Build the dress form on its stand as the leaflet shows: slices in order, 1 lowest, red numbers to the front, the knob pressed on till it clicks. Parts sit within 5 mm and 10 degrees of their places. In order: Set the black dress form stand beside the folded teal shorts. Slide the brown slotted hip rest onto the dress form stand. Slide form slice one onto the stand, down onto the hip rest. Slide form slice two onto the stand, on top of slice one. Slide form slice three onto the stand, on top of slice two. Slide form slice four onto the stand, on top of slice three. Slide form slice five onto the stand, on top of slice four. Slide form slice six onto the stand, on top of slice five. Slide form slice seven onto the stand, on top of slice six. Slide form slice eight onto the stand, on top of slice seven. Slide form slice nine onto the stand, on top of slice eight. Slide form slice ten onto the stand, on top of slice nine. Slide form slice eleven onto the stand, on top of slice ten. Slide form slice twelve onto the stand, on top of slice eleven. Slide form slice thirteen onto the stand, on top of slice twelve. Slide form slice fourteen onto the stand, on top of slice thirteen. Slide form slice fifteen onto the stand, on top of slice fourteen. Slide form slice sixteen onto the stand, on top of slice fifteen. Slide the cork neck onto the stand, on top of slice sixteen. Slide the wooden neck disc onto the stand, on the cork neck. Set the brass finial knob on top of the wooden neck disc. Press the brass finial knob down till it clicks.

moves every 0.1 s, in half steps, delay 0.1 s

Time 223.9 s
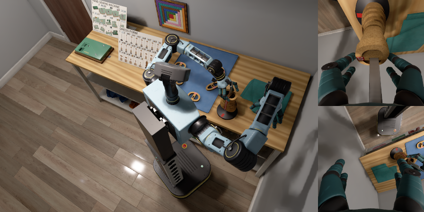C558 R581753376500600500441500581111t519434631i519566631m481566631r481434631e536715316 L559817448543581460569499572066t518543631i519461631m481454631r481546631e475760515

L461482535500502500500t500509500i500486500m500494500r500506500e456486519
L437474558500506500500t500506500i500488500m500497500r500503500
L419472575500512500500i500492500
L409484582500536500500
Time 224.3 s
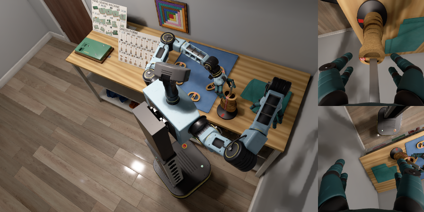C558 R581753376500600500441500581111t519434631i519566631m481566631r481434631e536715316 L553814454542581459570499571085t518551631i519450631m481449631r481551631e468759518

L407502579500562500500
L418522565500586500500
L432536549498598501500
L446544535498604501500
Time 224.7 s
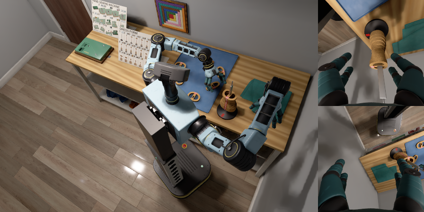C558 R581752376500600500441500581111t519434631i519566631m481566631r481434631e536715316 L539815466527581449589498545086t518551631i519449631m481449631r481551631e453762522

L451548528498606501500
L454550525498606501500
L455550522500606500500e566518481
L455550522501606502500
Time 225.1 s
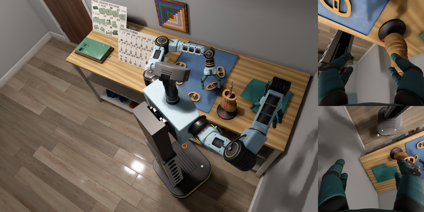C558 R581753376500600500441500581111t519434631i519566631m481566631r481434631e536715316 L530823471495581442599499489086t518551631i519449631m481449631r481551631e458768521

L455550522501606502500
L455552522501604502500
L454552520501604502500
L454550520500604500500
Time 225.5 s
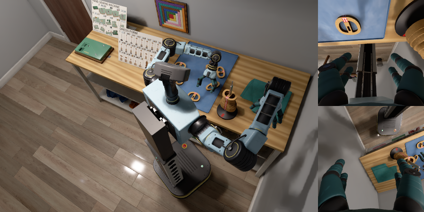C558 R581753376500600500441500581111t519434631i519566631m481566631r481434631e536715316 L523831474463581454577499436086t518551631i519449631m481449631r481551631e469771517

L453550518500604500500
L453550518502604499500
L453550518503604501500
L453550518503604501500e526500485
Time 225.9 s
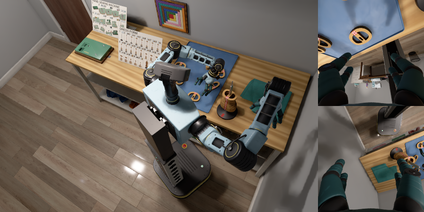C558 R581753376500600500441500581111t519434631i519566631m481566631r481434631e536715316 L515839478445581482530499405086t518551631i519449631m481449631r481551631e476773513

L452552519502604499500
L447556524500600500500
L445562525500592500500
L450558525500572500500
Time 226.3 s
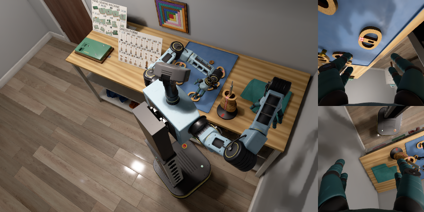C558 R581753376500600500441500581111t519434631i519566631m481566631r481434631e536716316 L507848482444581516474500404086t518551631i519449631m481449631r481551631e479774512

L460548519500550500500
L473532513
L486516507500512500500
hold
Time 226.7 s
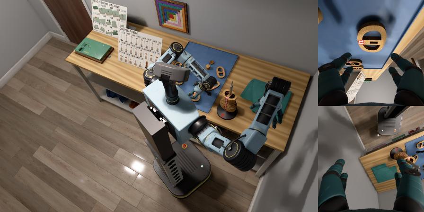C558 R581753376500600500441500581111t519434631i519566631m481566631r481434631e536716317 L502856486450581530448500414086t518551631i519449631m481449631r481551631e477776512

hold
hold
L499516498
L499534498500498500500
L499548498
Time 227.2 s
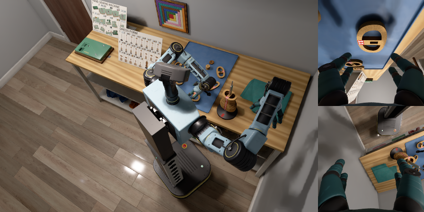C558 R581753376500600500441500581111t519434631i519566631m481566631r481434631e536715317 L501856486450581531447500415086t518551631i519449631m481449631r481551631e477776512

L499550498
L499548498
L497542499
L498528501
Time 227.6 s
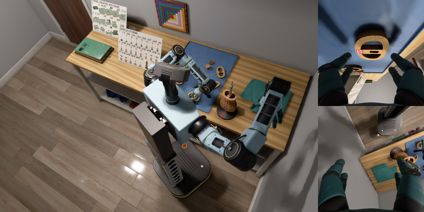C558 R581753376500600500441500581111t519434631i519566631m481566631r481434631e536716317 L502864486449581530448500414086t518551631i519449631m481449631r481551631e479780510

hold
hold
hold
L497500499
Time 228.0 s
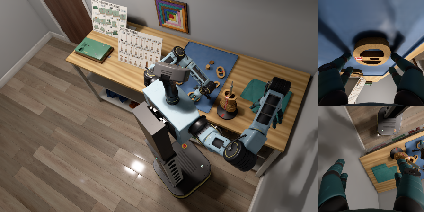C558 R581753376500600500441500581111t519434631i519566631m481566631r481434631e536716317 L502868486450581531448500415086t518551631i519449631m481449631r481551631e479782509

hold
Lt500492500i500512500
hold
Li500511500
Lt500497500
Lt501496501i500508500
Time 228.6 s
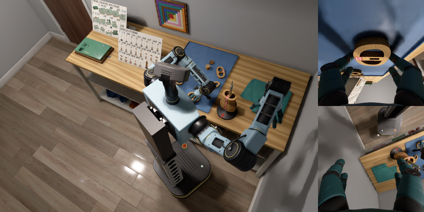C558 R581753376500600500441500581111t519434631i519566631m481566631r481434631e536716317 L502868486450581530448500414071t518545631i519458631m481449631r481551631e479782509

Lt501494501i500512499
Lt501492501i500515499
Lt500491500i500517498
Lt500489500i500518498
Lt499488499i500519498
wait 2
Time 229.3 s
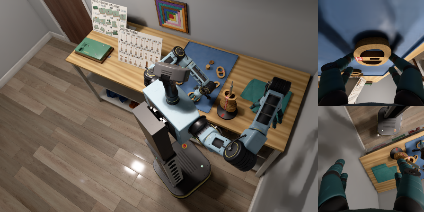C558 R581753376500600500441500581111t519434631i519566631m481566631r481434631e536716317 L502868486450581530448500414069t519544631i519459631m481449631r481551631e479782509

hold
L498474501
L500446500500498500500
L506412495500484500500
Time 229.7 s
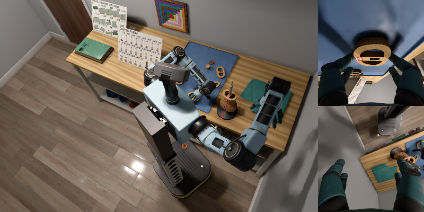C558 R581753376500600500441500581111t519434631i519566631m481566631r481434631e536716317 L502867486450581531448500415068t518544631i519459631m481449631r481551631e479782510

L513390491500466500500
L527380482500440500500
L538376477500418500500e498438510
L545374474500402500500e501440506
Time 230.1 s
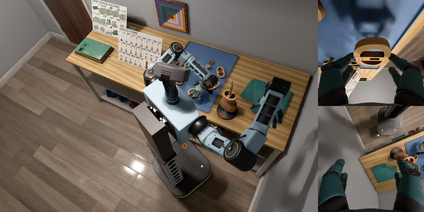C558 R581753376500600500441500581111t519434631i519566631m481566631r481434631e536716317 L504852484446581523462500408068t518544631i519459631m481449631r481551631e477775513

L549374472498394501500e494442510
Re501498502 L548374470498392501500
L548376470498392501500
L547374468498392501500
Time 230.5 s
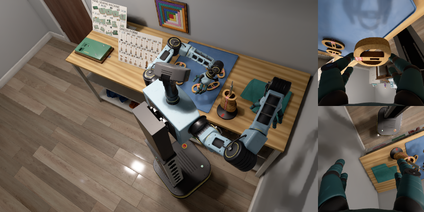C558 R581753376500600500441500581111t519434631i519566631m481566631r481434631e536716316 L511832479443582491516500401068t518544631i519459631m481449631r481551631e475766514

L545376469498392501500
L545374469498392501500
L545374469498392501500
L544374467496392502500
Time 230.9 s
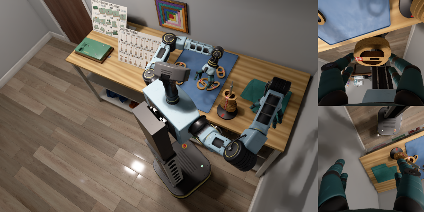C558 R581753376500600500441500581111t519434631i519566631m481566631r481434631e536715316 L519812474458582461568500427068t518544631i519459631m481449631r481551631e469759517

L544374467496392502500
L541376466496392502500
L543376465497392499500
L548382461497392499500
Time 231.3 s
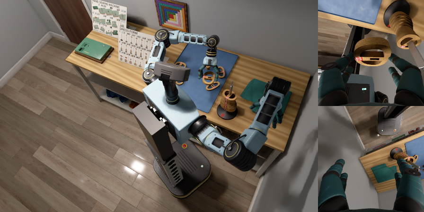C558 R581753376500600500441500581111t519434631i519566631m481566631r481434631e536715316 L528793468487582444597500478068t518544631i519459631m481449631r481551631e461752519

L558390454497394499500
L573414444496402500500
L588438435497412499500
L598468432497424499500
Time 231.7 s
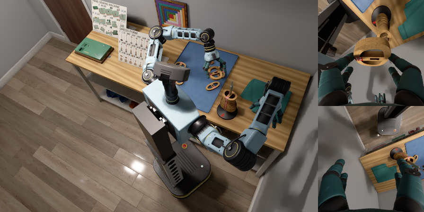C558 R581752376500600500441500581111t519434631i519566631m481566631r481434631e536715316 L537775461521582446594500535068t518544631i519459631m481449631r481551631e456743518

L600490431499438498500
L585502441498452496500
L565506455498466496500
L538504473499480498500
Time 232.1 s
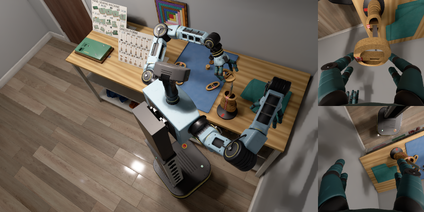C558 R581753376500600500441500581111t519434631i519566631m481566631r481434631e536715316 L554772451539581457574500567068t518544631i519459631m481449631r481551631e465734512

hold
hold
hold
hold
